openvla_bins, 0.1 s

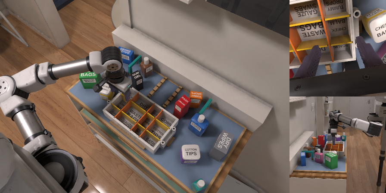R -102 -12 903, 2 50 86, -81 -49 31, 66. Base. Camera 908, -3 -51 -86

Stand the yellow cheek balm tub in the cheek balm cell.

114 121 137 129 123 118 153 128 128 128
